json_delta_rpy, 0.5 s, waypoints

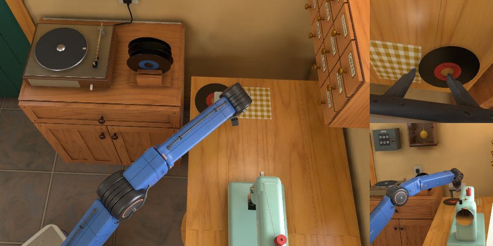R 1286 -4 787, 35 34 -87, -69 72 1, 88. Camera 631 -438 2131, 30 32 -90, 73 -68 1

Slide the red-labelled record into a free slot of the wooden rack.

{"arm": {"position": {"x": 0.2, "y": -1.8, "z": -13.1}, "rotation": {"roll": -0.1, "pitch": 0.0, "yaw": 0.4}}}
